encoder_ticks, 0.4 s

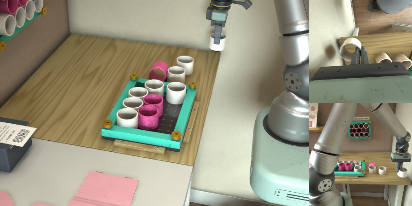R joints 42 26 -18 110 11 46 -66, 300 -399 90, 0 0 -100, 0 100 0, 4. Torso joints 477. Camera 203 1015 747, 18 -81 -55, -97 -23 3
2527,2339,1840,3296,2168,2576,1297,4,477

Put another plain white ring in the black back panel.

2440,2246,1839,3383,2131,2578,1399,0,477
